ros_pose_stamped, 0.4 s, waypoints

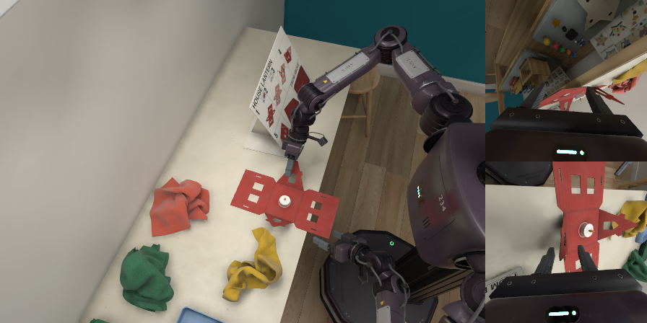R 458 -237 56, 16 53 -83, 24 80 55, 45. L 328 -9 8, 59 -53 -61, 81 43 40, 80. Base. Camera 505 362 1130, 10 -50 -86, -99 -9 -7
right_pose: {position: {x: 0.4583, y: -0.2366, z: 0.0559}, orientation: {x: 0.140, y: 0.947, z: 0.286, w: 0.040}}
right_gripper: {position: 0.0453}
left_pose: {position: {x: 0.3284, y: -0.0090, z: 0.0083}, orientation: {x: 0.531, y: 0.725, z: -0.042, w: 0.437}}
left_gripper: {position: 0.0801}
base: {forward: 0.0000, left: 0.0000, turn_left: 0.000}

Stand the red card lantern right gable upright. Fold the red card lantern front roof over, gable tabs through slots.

right_pose: {position: {x: 0.4587, y: -0.2360, z: 0.0555}, orientation: {x: 0.139, y: 0.948, z: 0.283, w: 0.041}}
right_gripper: {position: 0.0000}
left_pose: {position: {x: 0.3397, y: -0.0117, z: 0.0078}, orientation: {x: 0.529, y: 0.726, z: -0.041, w: 0.437}}
base: {forward: 0.0001, left: 0.0001, turn_left: 0.000}
